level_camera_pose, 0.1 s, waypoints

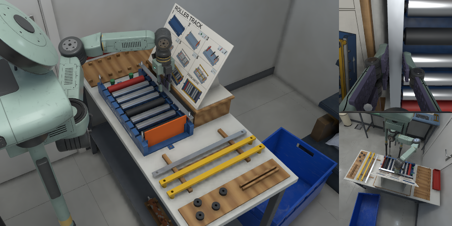R -13 969 1205, 1 100 0, -86 1 -52, 19. Base. Camera 1076, 1 68 73, 100 -1 0
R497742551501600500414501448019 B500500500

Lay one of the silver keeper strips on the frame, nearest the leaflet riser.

R496748551506600503415506448009 B500499500
